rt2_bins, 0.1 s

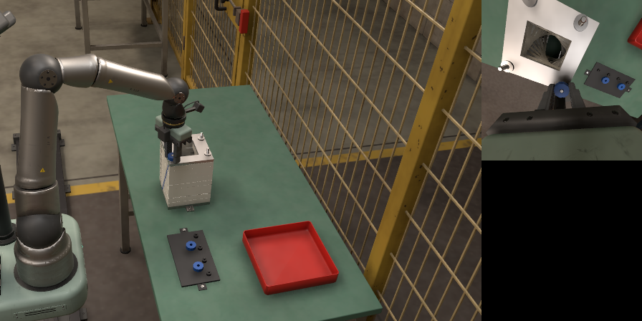R 424 197 202, 0 0 -100, 46 -89 0, 28. Base. Camera 103 -1162 1281, 29 74 -61, 95 -30 10

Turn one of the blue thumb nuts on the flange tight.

0 128 128 128 128 128 130 255 128 128 128
